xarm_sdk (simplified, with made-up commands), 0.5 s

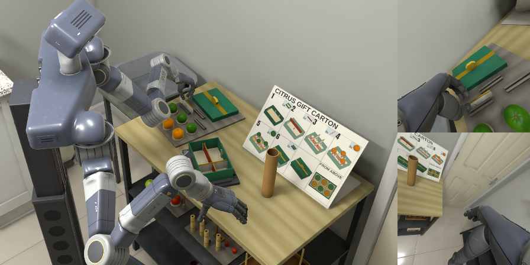R 422 -407 1241, 0 0 -100, 100 0 0, 96, tips 15 -12 123, 21 106 124, 4 106 125, -13 107 122, -28 104 102. L 447 536 973, 0 0 -100, -93 -37 0, 13, tips 16 -33 124, 23 -61 126, 6 -61 125, -10 -40 66, -21 -39 59. Base. Camera 215 -1300 2335, 12 75 -65, 99 -15 0
right.set_servo_cartesian([422.4, -407.4, 1241.2, -179.9, -0.1, 90.0])
right.set_gripper_position(850)
right.move_thumb(14.9, -12.0, 123.1)
right.move_index(21.1, 105.6, 124.2)
right.move_middle(3.9, 106.3, 125.3)
right.move_ring(-12.5, 106.7, 121.6)
right.move_little(-28.1, 104.3, 102.2)
left.set_servo_cartesian([446.8, 536.0, 972.9, -179.8, 0.0, -68.0])
left.set_gripper_position(113)
left.move_thumb(15.5, -33.0, 124.5)
left.move_index(23.5, -60.8, 125.8)
left.move_middle(6.1, -60.6, 125.0)
left.move_ring(-9.9, -40.1, 65.9)
left.move_little(-21.3, -39.2, 59.4)
base.move(0.0, 0.0, 0.0)

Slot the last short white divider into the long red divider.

right.set_servo_cartesian([422.4, -407.6, 1241.3, -179.9, -0.1, 90.0])
left.set_servo_cartesian([447.4, 534.4, 958.9, -179.8, 0.2, -67.9])
left.set_gripper_position(114)
left.move_thumb(15.5, -32.8, 124.5)
left.move_index(23.4, -60.7, 125.8)
left.move_middle(6.1, -61.0, 124.9)
left.move_ring(-9.9, -40.1, 65.4)
left.move_little(-21.1, -39.1, 59.4)
base.move(-0.2, 0.0, 0.0)
